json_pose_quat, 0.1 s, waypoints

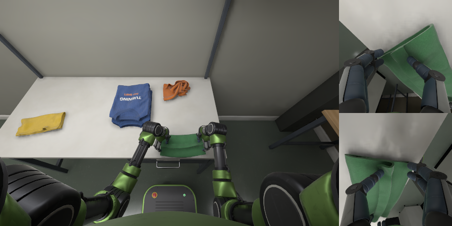R 414 -211 836, -25 0 -97, -88 -42 23, 50, tips 0 -34 145, 12 33 147, -12 33 146. L 408 42 836, -26 0 -97, 70 -68 -19, 50, tips 0 34 145, 12 -33 146, -12 -33 147. Base. Head 0 57. Camera 102 0 1705, 54 0 -84, 0 -100 0
{"right": {"position": [0.414, -0.211, 0.836], "rotation": [0.070, 0.836, -0.534, -0.107], "gripper": 0.050, "thumb": [0.000, -0.034, 0.145], "index": [0.012, 0.033, 0.147], "middle": [-0.012, 0.033, 0.146]}, "left": {"position": [0.408, 0.042, 0.836], "rotation": [0.054, -0.910, -0.394, 0.118], "gripper": 0.050, "thumb": [0.000, 0.034, 0.145], "index": [0.012, -0.033, 0.146], "middle": [-0.012, -0.033, 0.147]}, "base": [0.000, 0.000, 0.000], "head": [0.001, 1.000]}

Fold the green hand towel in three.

{"right": {"position": [0.442, -0.211, 0.836], "rotation": [0.067, 0.836, -0.535, -0.101], "gripper": 0.053, "thumb": [0.000, -0.036, 0.146], "index": [0.012, 0.034, 0.147], "middle": [-0.012, 0.034, 0.146]}, "left": {"position": [0.438, 0.042, 0.836], "rotation": [0.052, -0.910, -0.395, 0.118], "gripper": 0.051, "thumb": [0.000, 0.035, 0.146], "index": [0.012, -0.034, 0.147]}, "head": [-0.008, 1.002]}
